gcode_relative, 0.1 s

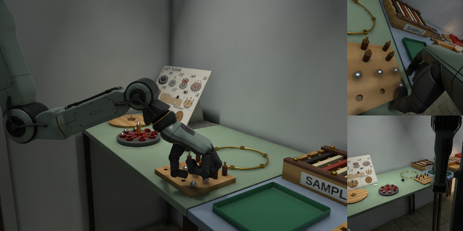R 461 -424 39, 2 -2 -100, 68 -74 3, 19, tips 23 29 129, 23 83 130, 8 53 89, -13 48 80. Base. Camera -20 -947 380, 60 77 -23, 79 -62 1

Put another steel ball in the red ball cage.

G91 G1 X-0.6 Y-0.1 Z-7.7 A0.0 B0.0 C0.0 S14.5
M100 (thumb) 0.1 1.0 0.1
M100 (index) -0.3 -2.8 0.0
